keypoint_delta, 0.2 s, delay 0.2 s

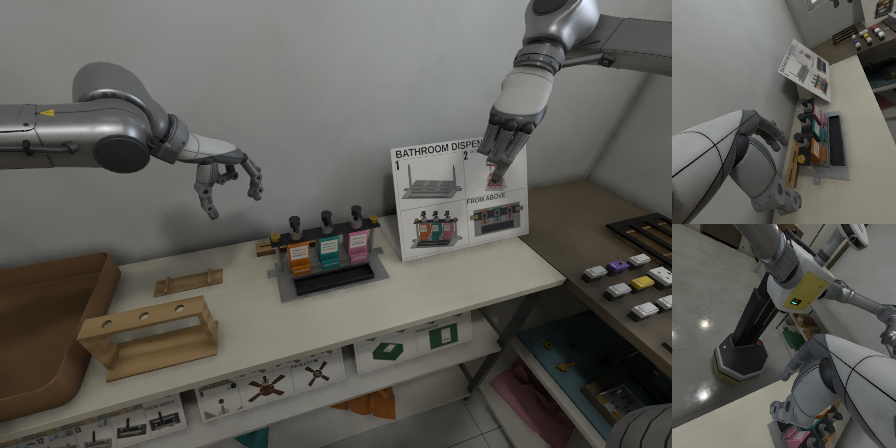R 281 238 449, -1 100 5, -59 4 -81, 20, tips 14 25 134, 16 76 135, 7 47 80, -11 44 71. L -189 314 455, 2 100 2, -64 3 -76, 69, tips 12 -8 134, 26 -93 135, 7 -94 135, -11 -43 71. Base. Head -16 39. Camera 580, 0 63 78, 100 0 0

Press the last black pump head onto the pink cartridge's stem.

R500500500497500496502500504t500500500i500500500m500500500r500500500 L409480452502499488493503506t500500500i500500500m500499500r500499499 B500500500
